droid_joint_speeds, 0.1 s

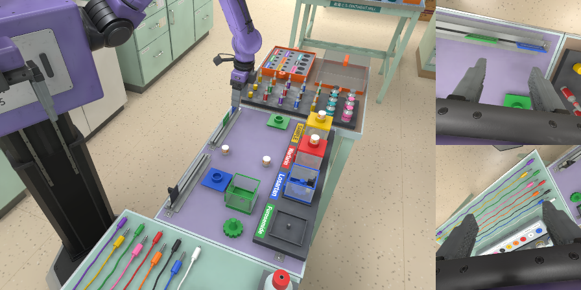R joints 143 29 72 112 104 103 -139, 355 -47 410, 0 0 -100, 0 100 0, 94. L joints 152 36 -60 112 22 -32 -44, 203 595 105, -5 -3 -100, -44 90 -1, 62. Torso joints 822. Base. Camera 840 -46 704, -56 48 -68, 65 76 0

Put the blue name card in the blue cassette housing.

[0.00, 0.00, 0.00, 0.00, 0.00, 0.00, 0.00, 0.00, 0.14, 0.12, -0.22, 0.00, -0.05, 0.06, -0.19, 0.34, 0.000, 0.000, 0.000, 0.00]
